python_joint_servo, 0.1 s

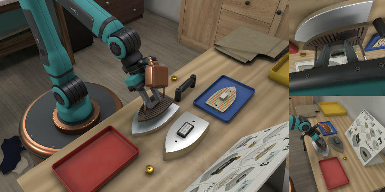R joints -8 -16 128 -1 35 2, 581 68 72, 54 7 -84, -11 99 0, 35. Camera 1006 -390 668, -53 51 -68, 70 71 -1
arm.servo_j([-0.134, -0.286, 2.240, -0.012, 0.611, 0.029])
arm.gripper.move(0.035)

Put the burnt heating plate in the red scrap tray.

arm.servo_j([-0.133, -0.311, 2.162, -0.011, 0.712, 0.027])
arm.gripper.move(0.023)
